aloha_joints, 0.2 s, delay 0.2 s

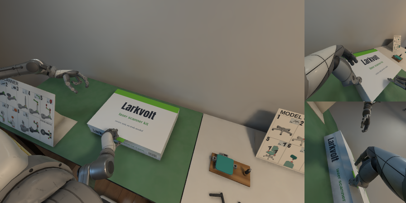R joints -25 -2 -40 112 -32 -18 -16, 448 -14 917, 73 -6 -68, 52 70 49, 32, tips 13 18 134, 16 84 135, 7 47 81, -11 44 72. L joints 21 71 -29 116 100 -38 26, 560 266 1077, -20 -70 -68, -96 27 0, 50, tips 13 -18 134, 25 -84 135, 7 -84 135, -11 -43 72. Torso joints 873. Base. Camera 87 -368 1678, 65 27 -72, 40 -92 2
[0.363, 1.247, -0.514, 2.019, 1.742, -0.659, 0.455, 0.48, 0.013, -0.018, 0.134, 0.025, -0.084, 0.135, 0.007, -0.084, 0.135, -0.011, -0.043, 0.072, -0.439, -0.028, -0.691, 1.962, -0.560, -0.320, -0.283, 0.31, 0.013, 0.018, 0.134, 0.016, 0.084, 0.135, 0.007, 0.047, 0.081, -0.011, 0.044, 0.072, 0.873, 0.000, 0.000, 0.000]

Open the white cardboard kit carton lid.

[0.363, 1.246, -0.514, 2.018, 1.743, -0.659, 0.454, 0.48, 0.013, -0.018, 0.134, 0.026, -0.084, 0.135, 0.007, -0.084, 0.135, -0.011, -0.044, 0.072, -0.407, -0.011, -0.726, 2.066, -0.542, -0.426, -0.272, 0.30, 0.014, 0.018, 0.134, 0.016, 0.084, 0.135, 0.006, 0.047, 0.080, -0.011, 0.043, 0.072, 0.873, 0.000, 0.000, 0.000]
